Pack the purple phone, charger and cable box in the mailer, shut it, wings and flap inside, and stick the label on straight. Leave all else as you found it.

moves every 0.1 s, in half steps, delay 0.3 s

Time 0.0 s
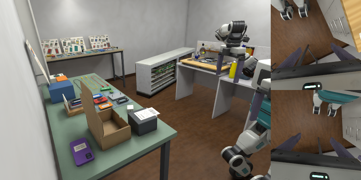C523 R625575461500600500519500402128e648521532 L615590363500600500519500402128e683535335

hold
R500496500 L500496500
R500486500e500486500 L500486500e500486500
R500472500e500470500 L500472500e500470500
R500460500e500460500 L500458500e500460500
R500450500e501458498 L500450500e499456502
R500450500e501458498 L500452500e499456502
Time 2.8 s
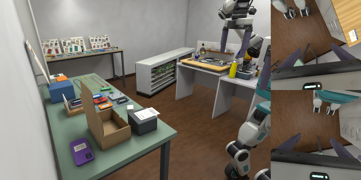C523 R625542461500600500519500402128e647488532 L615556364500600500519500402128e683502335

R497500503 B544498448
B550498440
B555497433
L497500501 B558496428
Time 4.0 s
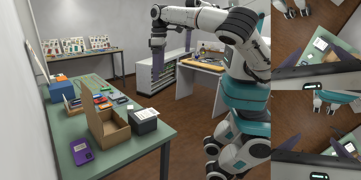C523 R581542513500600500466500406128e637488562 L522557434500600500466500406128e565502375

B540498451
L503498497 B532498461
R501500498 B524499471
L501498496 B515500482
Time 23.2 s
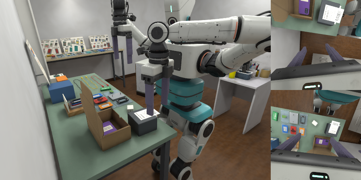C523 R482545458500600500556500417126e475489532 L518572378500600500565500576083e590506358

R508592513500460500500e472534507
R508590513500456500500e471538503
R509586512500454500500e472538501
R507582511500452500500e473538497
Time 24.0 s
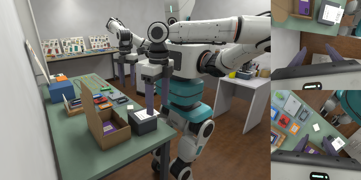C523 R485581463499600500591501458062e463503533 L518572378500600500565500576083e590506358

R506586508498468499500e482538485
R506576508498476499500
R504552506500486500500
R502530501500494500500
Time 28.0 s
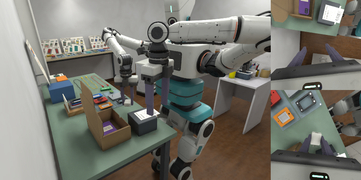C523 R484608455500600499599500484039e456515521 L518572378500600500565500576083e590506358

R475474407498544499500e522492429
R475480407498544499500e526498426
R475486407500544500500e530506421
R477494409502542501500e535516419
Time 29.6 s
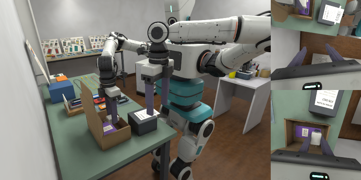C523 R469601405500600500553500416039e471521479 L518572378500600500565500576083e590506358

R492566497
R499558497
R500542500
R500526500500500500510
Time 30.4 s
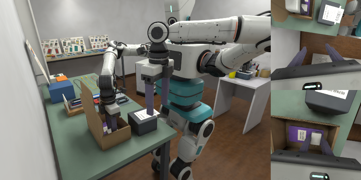C523 R467621404500600500554500416040e470532476 L518572378500600500565500576083e590506358

hold
R500488500
R500472500
R500448500
R502428505500500500511
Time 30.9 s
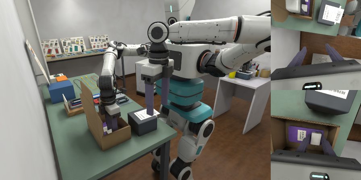C523 R467621404500600500554500416049e470532476 L518572378500600500565500576083e590506358

R502432526e491450531
R497448550500502500500e480448550
R489470574e467458571
R480486593501504498500e462468584
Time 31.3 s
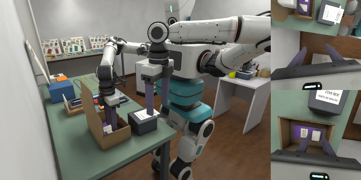C523 R468608405500600500554500416049e470527478 L518572378500600500565500576083e590506358

R475490601503504499500e466472592
R475488601503504499500e472476592
R476486600503506499500e478480594
R476486600503506499500e484484594
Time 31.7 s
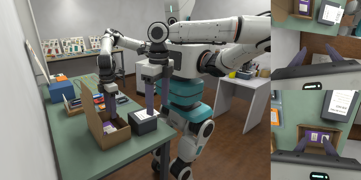C523 R465602423500600500552500414060e464517493 L518572378500600500565500576083e590506358

R475488601503506499500e490488596
R475488601503508499500
R475492601502508501500
R476496600500506500500
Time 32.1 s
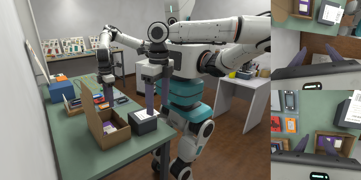C523 R459599445500600500548500412060e459512514 L518572378500600500565500576083e590506358

R476502600500506500500e510512599
R476506600500506500500
R476510600500506500500e516544601
R476514600500506500500e520558600
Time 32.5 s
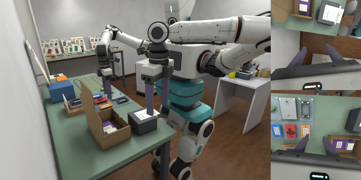C523 R454598467500600499543499410060e458513538 L518572378500600500565500576083e590506358

R476516600e528564597
R476518600499504502500e537566589
R474518599499506502500e547556584
R474518599e551552573
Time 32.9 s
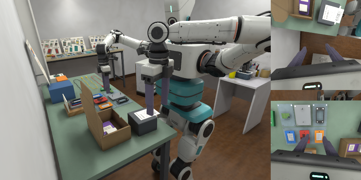C523 R449600489500600498539498408060e462521561 L518572378500600500565500576083e590506358

R475518597502504501500
R474518599
R474516599502504501500
R474518599
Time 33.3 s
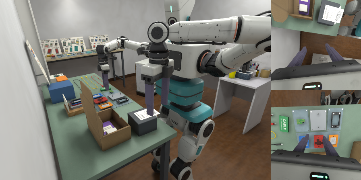C523 R443604511499600497537497407060e473535580 L518572378500600500565500576083e590506358

R474520599504502499500
R474522599504502499500
R477526589504502499500
R480528576504502499500
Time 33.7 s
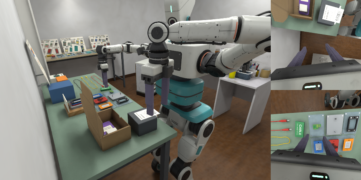C523 R438608533499600497534497406060e485548591 L518572378500600500565500576083e590506358

R485528548
R492524523502502501500
R497514508
hold
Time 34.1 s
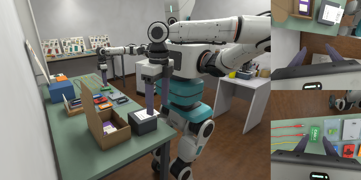C523 R434614551500600499533499406060e493554595 L518572378500600500565500576083e590506358

hold
hold
hold
R499506496
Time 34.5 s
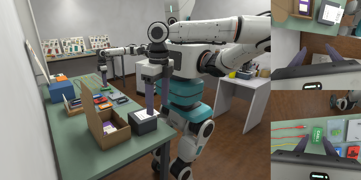C523 R433617552500600500532500405060e494554596 L518572378500600500565500576083e590506358

R500516494500498500500
R503528492
R503536492
R499530496
R500522500
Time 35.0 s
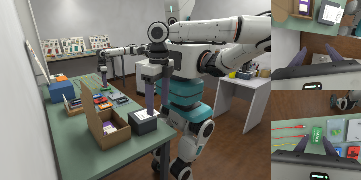C523 R433618552500600500533500406060e494554596 L518572378500600500565500576083e590506358

hold
hold
hold
R500500500500500500496
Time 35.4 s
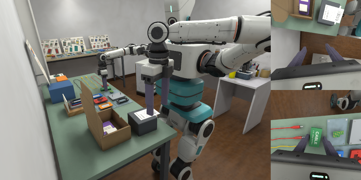C523 R433625551500600500533500406060e493553596 L518572378500600500565500576083e590506358

hold
R500500500500500500496
hold
R500500500500500500496
R500500500500500500496
R500500500500500500496
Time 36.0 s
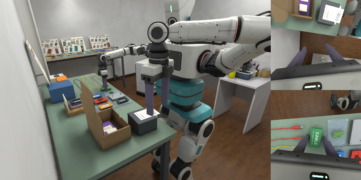C523 R433625551500600500533500406058e493553596 L518572378500600500565500576083e590506358

R500500500500500500496
R500500500500500500496
R500500500500500500496
R500500500500500500496
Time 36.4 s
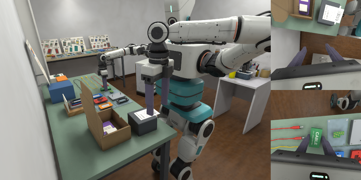C523 R433625551500600500533500406050e493553596 L518572378500600500565500576083e590506358

hold
R500500500500500500496
R500500500500500500496
R500500500500500500505
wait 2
R500488500
R499474496
R501462484
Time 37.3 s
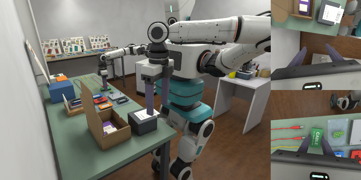C523 R433625551500600500533500406044e493553596 L518572378500600500565500576083e590506358

R506454466500498500500
R512456443
R516462425503498499500
R518468413501496498500
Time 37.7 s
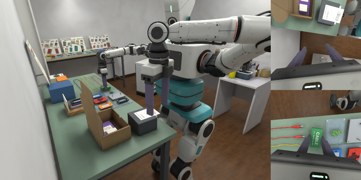C523 R433620549500600500533500406044e493553595 L518572378500600500565500576083e590506358

R517474409
R518478407498498499500
R518480407500498500500
R520484407e447454445
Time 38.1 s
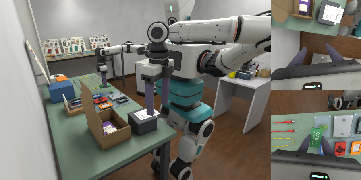C523 R436611534500600501535501406044e484547591 L518572378500600500565500576083e590506358

R520484407498498499500
R518484407496496499500
R520488407
R520490407498498499500
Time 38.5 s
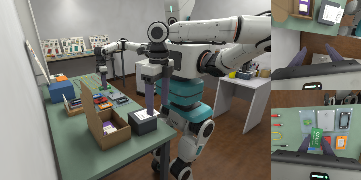C523 R440607513500600502537501407044e472538580 L518572378500600500565500576083e590506358

R520490405e463466424
R520488405497496501500e469466419
R520490407e475474421
R520490407496496499500e480480419
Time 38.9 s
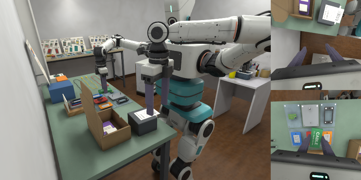C523 R445604493501600501538500408044e462530565 L518572378500600500565500576083e590506358

R520490407498496499500
R522490406497494501500
R522490406497494501500
R520488407498492499500
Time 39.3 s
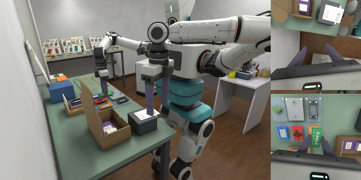C523 R449602472501600500541499409044e456523546 L518572378500600500565500576083e590506358

R520490407500492500500e504490408
R518492407499492502500e511490408
R517494409499490502500
R514500412500490500500
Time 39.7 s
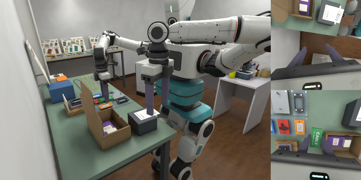C523 R454600451501600499545499411044e454521526 L518572378500600500565500576083e590506358

R509506420499492502500
R503512444
R498514470497498501500
R496510488498498499500
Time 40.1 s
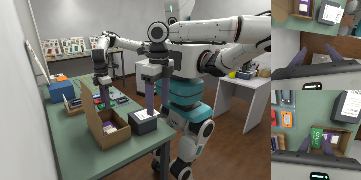C523 R457599431501600500551500414044e457521505 L518572378500600500565500576083e590506358

hold
hold
hold
R498512499
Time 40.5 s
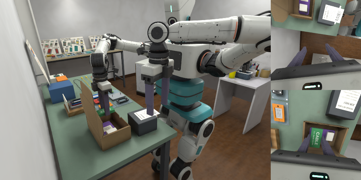C523 R458601423500600500554500416044e459524497 L518572378500600500565500576083e590506358

R495526496
R493548495
R493566495
R497566497
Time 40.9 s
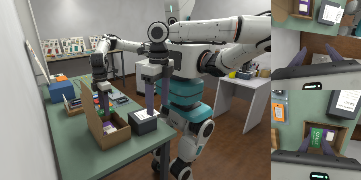C523 R457602423500600500554500416044e459524497 L518572378500600500565500576083e590506358

R499556497e499524491
R498540499e500514494
R500528500500500500510
hold
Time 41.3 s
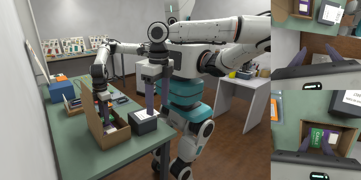C523 R456615422500600500554500416044e458531495 L518572378500600500565500576083e590506358

R500504500
hold
hold
hold
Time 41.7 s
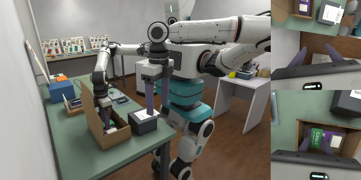C523 R456621421500600500554500416044e458534494 L518572378500600500565500576083e590506358

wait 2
R500488500 L490500499500500500460
R500472500 L477502494502502501460
R502448501 L457502489505504504460
R501426503500500500480 L439502485507508505500
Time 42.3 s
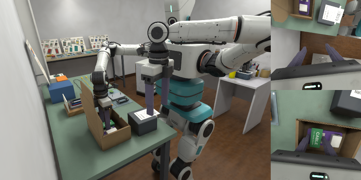C523 R456621421500600500554500416054e458534494 L518572378500600500565500576083e590506358

R494414511500506500500 L422500481510510508500
R485412518500516500500 L410500479513514511471
R477414524502526501500 L408500478514518513500e443518506
R469418529504532501500e507456522 L408498478516518516500e442520507
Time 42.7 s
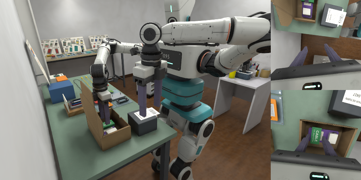C523 R456610422500600500554500416054e459528495 L509572376498600503568499574063e584507358

R469426529502534501500e508460520 L406498478517518517500e440526509
R472436526502536501500 L408500478516518516500
R477450524502536501500 L417504484512514515500
R481458519502534501500 L430510488508510513500
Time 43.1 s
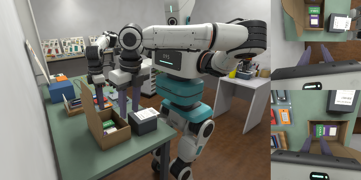C523 R451591427499600500538501407034e459519501 L489572371491598515576497565035e570511360

R481464517502534501500 L453514494505508510500
R480470514500536500500 L477514500502504505500
R481474512500536500500 L491508501501502503500
R482476510501536498500
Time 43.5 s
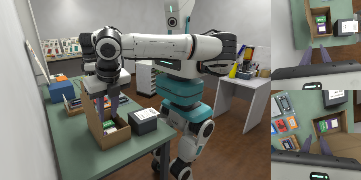C523 R446579432499600501512502401034e461513505 L471573368483595527583499556034e556518363

R481478506498534499500
R480482504498534499500
R478484503498536499500 L500500500
R479486499498536499500
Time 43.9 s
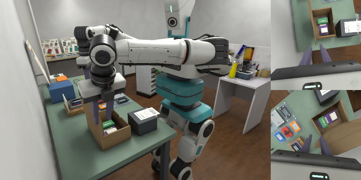C523 R442573435500600502484502401034e461511506 L468575368482594529584500554034e553520364

R477488498497534497500
R476490496497534497500e505496493
R474494495496534499500
R475494491496534499500
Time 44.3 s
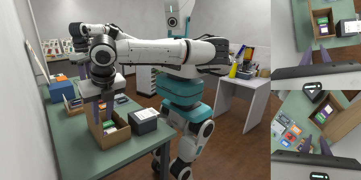C523 R437569435501600500458500409034e462510505 L468575368482594529584500554034e553520364

R475500491497536497500
R476502490495534496500
R480506491495532496500
R486508493497528497500
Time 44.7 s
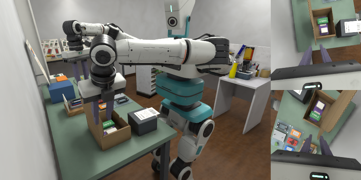C523 R432567434503600497436499423034e462510503 L468575368482594529584500554034e553519364

R491510495499520497500
R495510496500512500500
R499506497500506500500
hold
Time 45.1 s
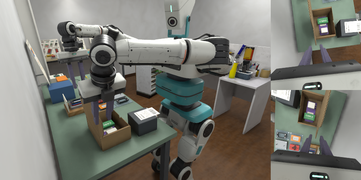C523 R428569432505600493419500441034e462512501 L468575368482594529584500554034e553519364

R500500500
hold
R500502500 L500502500
R502514501 L499514504
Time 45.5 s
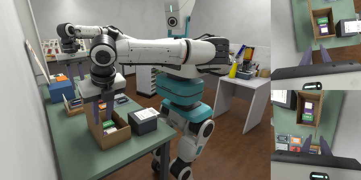C523 R427570432505600493416500446034e462513500 L468575368482594529584500554034e553519364

R504530499 L497530509
R505550498 L493546514
R503560497 L490554518
R501552496 L490550516
R501538496 L492536512
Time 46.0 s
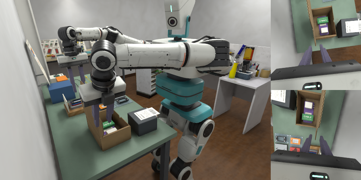C523 R428575431505600493416500446034e461514502 L467579369482594529584500554034e553521363

R501520498 L496518505
hold
L500500500
R500498500500500500466 L500500500500500500466
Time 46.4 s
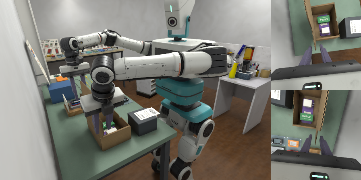C523 R428585431505600493416500446034e459518503 L466589372482594529584500554034e552525363

hold
hold
R502500501
hold
R500500500
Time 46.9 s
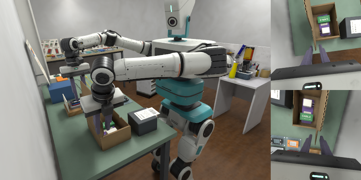C523 R428585431505600493416500446033e459519503 L465589372482594529584500554016e552525363

hold
R502500501500504500500 L502500501500496500500
R504500501500508500500 L504500501500492500500
R505500504500516500500 L507500505500484500500
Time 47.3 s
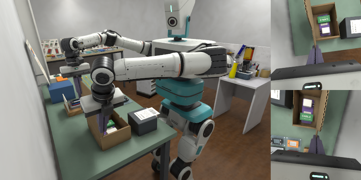C523 R428585431505600493416500446002e459518503 L465589372482594529584500554002e552525363

R507500505500524500500e503486510 L510500508500476500500
R509500505500530500500 L513500511500470500500e531480490
R511500504501534498500 L513500511502466501500e533476490
R511500504501536498500 L511500512503464499500
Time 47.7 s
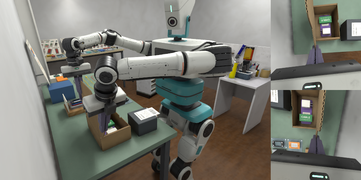C523 R429585431504600492411499454002e459518504 L466589373479594527579500561002e555524361

R511500504501536498500 L510500514501464498500
R512500502500536500500 L510500514500464500500
R514500503500536500500 L509500516500466500500
R513500500501536498500 L507500515500464500500
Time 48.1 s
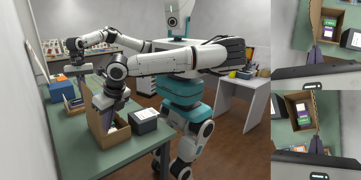C523 R431585432502600491402500478002e459514507 L469589375473594521561500580002e562519359

R513500500501536498500 L507500517501464498500
R513500498501536498500 L505500517501464498500
R513500498501536498500 L505500517500464500500
R514500496501536498500 L503500516500464500500
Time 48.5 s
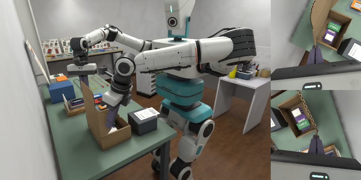C523 R434585432499600491400500505002e460512509 L471589379468594512537500593002e566515359

R514500496501536498500 L502500518501466498500
R513500494501536498500 L500500517501466498500
R513500494500536500500e513484488 L500500517500464500500e486484516
R513500494500536500500e513482488 L498500518500464500500
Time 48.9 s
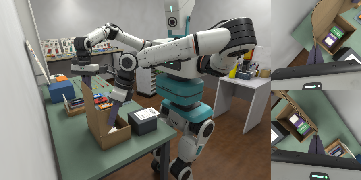C523 R437585432497600491405500532002e461509509 L472589382466594503510500599002e566509362

R511500493501536498500 L498500518500464500500
R512500491501534498500 L496500518501466498500
R512500491501534498500 L494500517500466500500
R510500491500536500500 L494500517500466500500e474490525
